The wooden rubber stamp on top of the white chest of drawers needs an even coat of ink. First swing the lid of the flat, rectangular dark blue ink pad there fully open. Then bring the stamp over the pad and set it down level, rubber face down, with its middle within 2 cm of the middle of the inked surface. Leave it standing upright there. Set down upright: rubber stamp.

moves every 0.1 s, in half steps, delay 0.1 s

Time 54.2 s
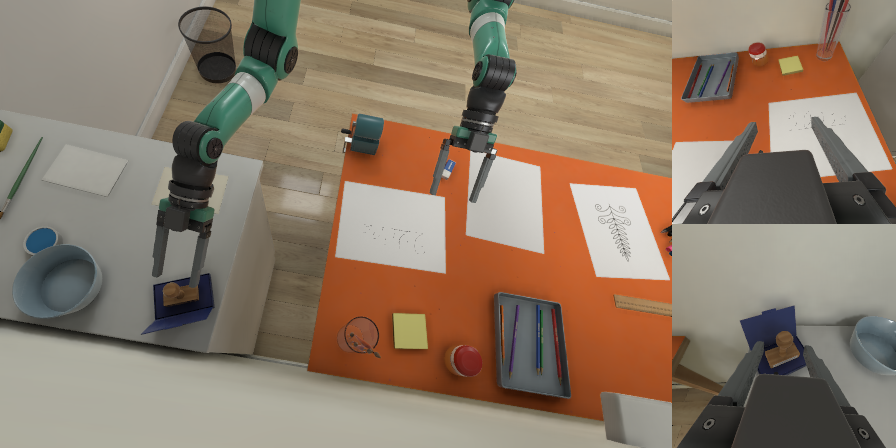C567 R444659287480558421403500525059e484623392 L583659333489570429401500515080e598613437

R511476545
R506488523
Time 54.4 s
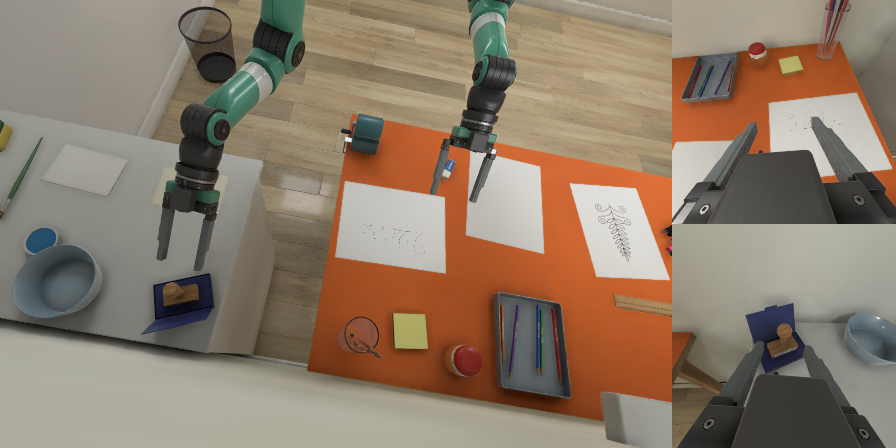C567 R445657292479556420403500525059e486624396 L583659333489570429401500515080e598613437

hold
R501498503
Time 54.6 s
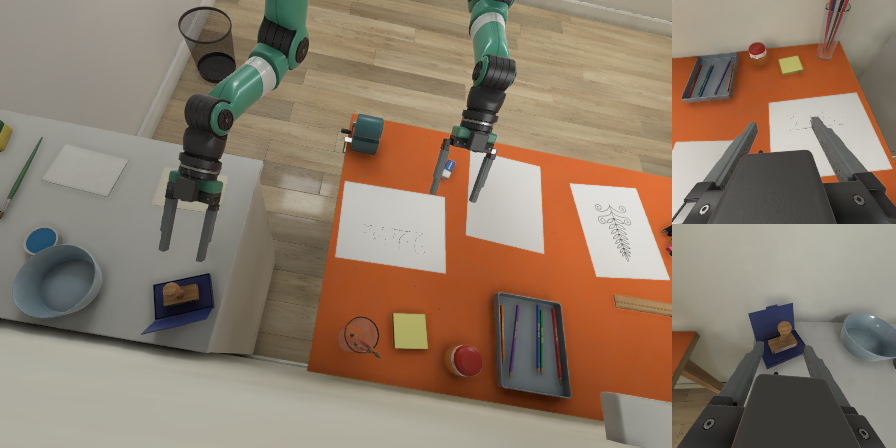C567 R446656294479555419403500525059e487624398 L583659333489570429401500515080e598613437

hold
hold
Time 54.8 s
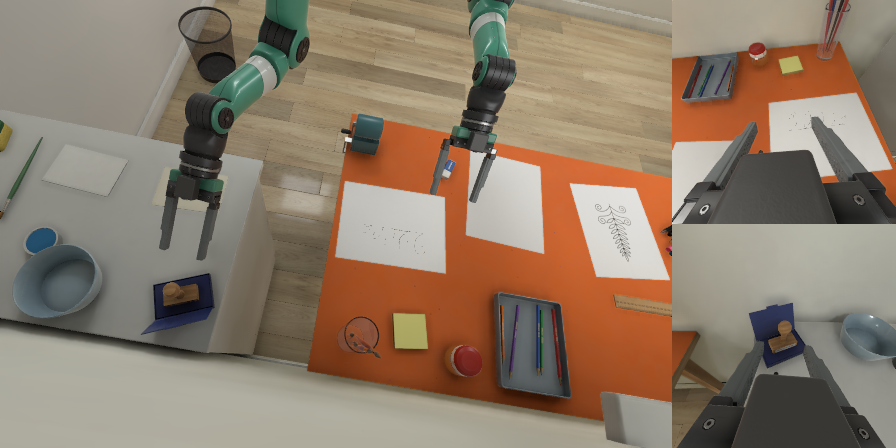C567 R446655295479555419403500525059e487625399 L583659333489570429401500515080e598613437

hold
hold
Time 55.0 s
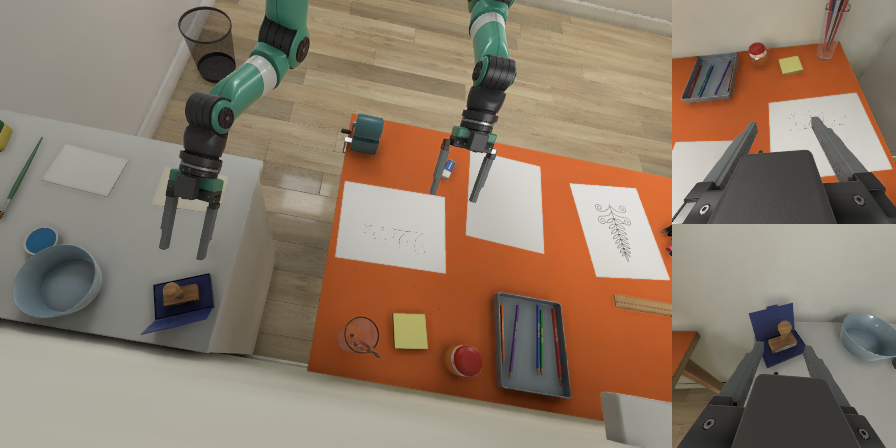C567 R446655295479555419403500525059e487625399 L583659333489570429401500515080e598613437

hold
hold
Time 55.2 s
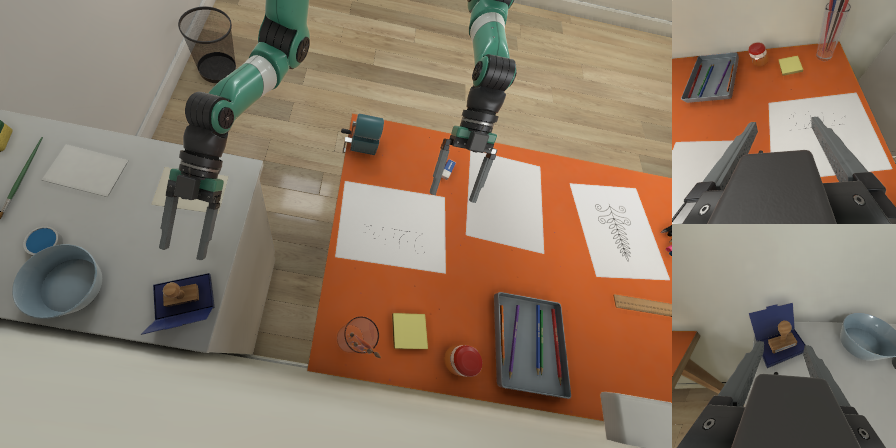C567 R446655295479555419403500525059e487625399 L583659333489570429401500515080e598613437

hold
hold
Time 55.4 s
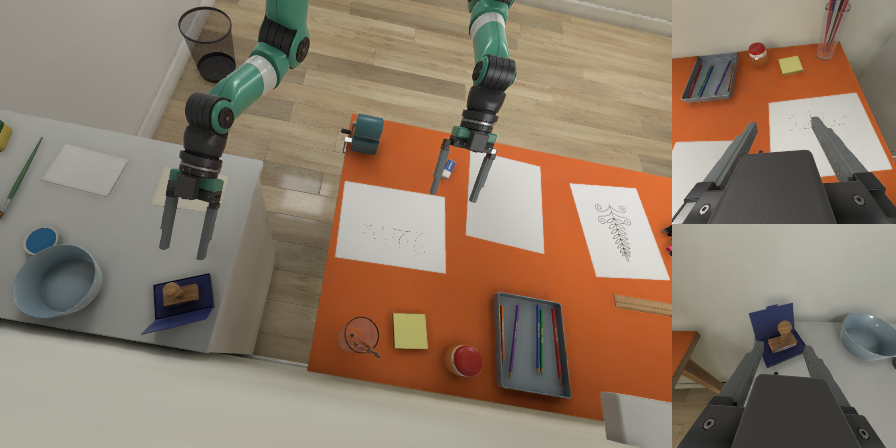C567 R446655295479555419403500525059e487625399 L583659333489570429401500515080e598613437

done
